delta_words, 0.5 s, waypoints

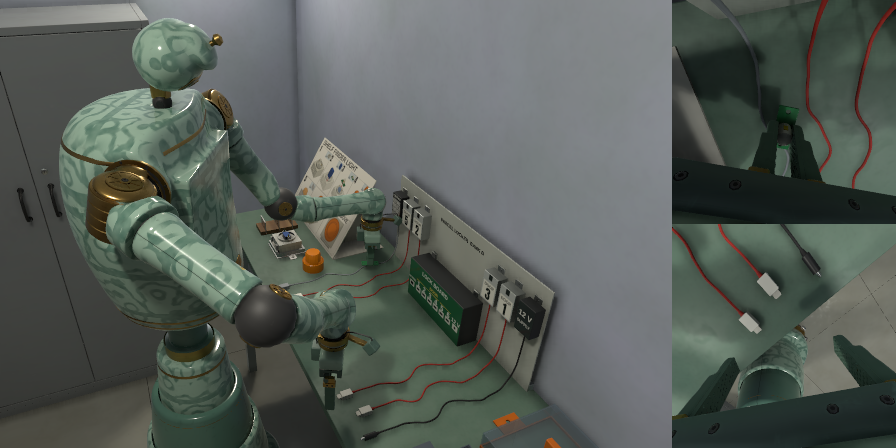R 3 883 823, 0 100 0, -9 0 -100, 110. L 120 934 1387, 0 100 0, 2 0 -100, 15. Base. Camera 1780, 1 50 87, 100 -1 0

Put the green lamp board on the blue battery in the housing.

R right 0 tipaway 0 L left 112 up 51 away 35 cw 40 close 3 B500500500
